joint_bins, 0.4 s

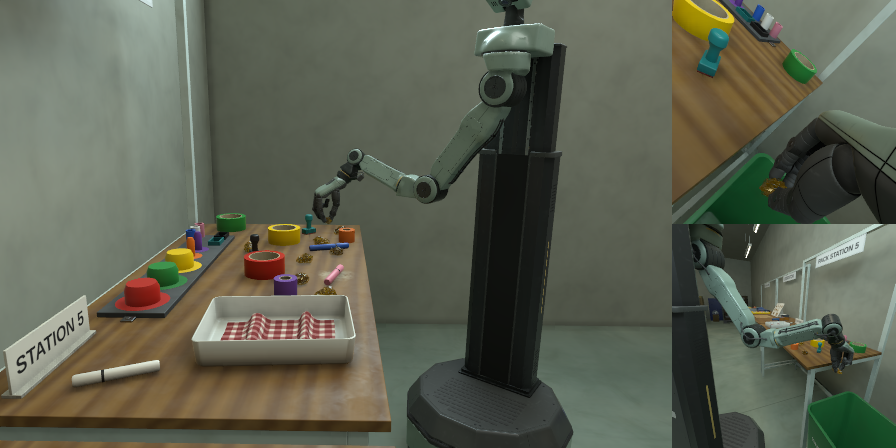R joints 91 29 81 29 -85 -50, 173 -634 853, -1 -4 -100, 79 -62 2, 7, tips 19 41 149, 31 67 150, 9 67 150, -14 49 78. Torso joints 619. Base. Camera 1602 582 1246, -76 -62 -22, -63 77 1

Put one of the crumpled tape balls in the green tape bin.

147 135 69 137 162 97 0 128 128 128 128 128 128 128 128 128 128 128 128 128 128 128 128
